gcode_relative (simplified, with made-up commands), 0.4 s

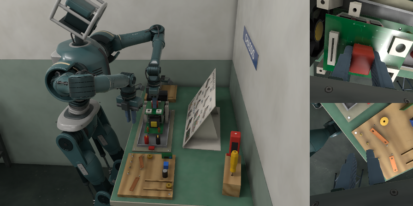R 313 -161 210, 1 0 -100, 97 -24 1, 18. L 353 121 129, -1 0 -100, 13 -99 0, 30. Base. Camera 731 -1267 995, -23 83 -51, 97 24 -4

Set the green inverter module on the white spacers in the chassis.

T2 G91 G1 X-0.1 Y-0.4 Z-11.0 A0.0 B0.0 C0.0 S0.0
